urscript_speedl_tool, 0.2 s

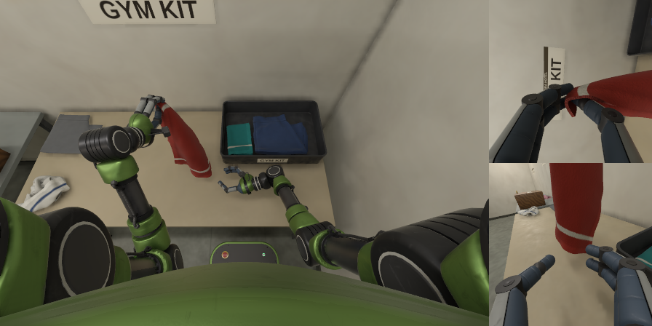R -93 872 355, -86 30 40, 42 1 91, 46, tips 0 -32 145, 12 31 147, -12 31 147. L -265 487 443, 17 13 98, -3 99 -13, 0, tips 0 7 145, 12 -4 146, -12 -5 147. Base. Head 0 64. Camera 1028, 0 90 44, 100 0 0

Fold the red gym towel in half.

speedl(in_tool([0.000, 0.000, 0.006, 0.00, 0.00, 0.00]), a=5) # right
rq_move(163) # right
set_thumb([0.000, 0.000, 0.000]) # right
set_index([0.000, 0.000, 0.000]) # right
set_middle([0.000, 0.000, 0.000]) # right
speedl(in_tool([-0.007, 0.002, 0.002, 0.00, 0.00, 0.00]), a=5) # left
rq_move(255) # left
set_thumb([0.000, 0.000, 0.000]) # left
set_index([0.000, 0.000, 0.000]) # left
set_middle([0.000, 0.000, 0.000]) # left
set_base([0.031, 0.154, 0.00])
set_head([0.00, 0.00])
